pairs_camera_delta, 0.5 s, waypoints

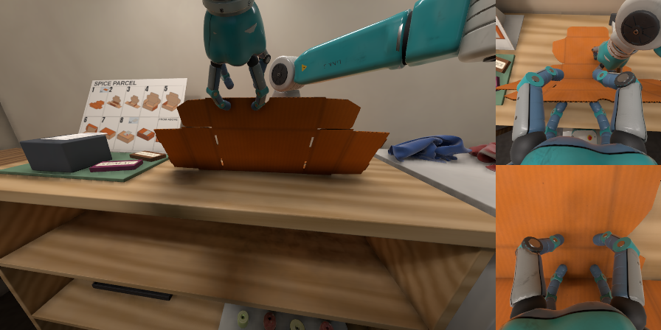R 97 -15 470, 2 88 48, 64 36 -68, 60, tips 0 -36 123, 37 0 123, 0 37 123, -36 0 123. L -11 -132 303, 8 42 90, 76 -61 22, 58, tips 0 36 123, 36 0 123, 0 -36 123, -36 0 123. Base. Camera 162, 0 -94 -33

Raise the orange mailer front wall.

R: position x=-1 y=+8 z=+3 rotation rx=+0.2 ry=+0.1 rz=+0.3 grip=-1 thumb thumb_x=+0 thumb_y=+0 thumb_z=+0 index index_x=+0 index_y=+0 index_z=+0 middle middle_x=+0 middle_y=+0 middle_z=+1 ring ring_x=-6 ring_y=+0 ring_z=+2 | L: position x=-8 y=+87 z=-46 rotation rx=-0.1 ry=+0.0 rz=+0.0 grip=+1 thumb thumb_x=+0 thumb_y=+0 thumb_z=+0 index index_x=+0 index_y=+0 index_z=+0 middle middle_x=+0 middle_y=-1 middle_z=+0 ring ring_x=+0 ring_y=+0 ring_z=+0 | base forward=+0 left=+0 turn_left=+0.0
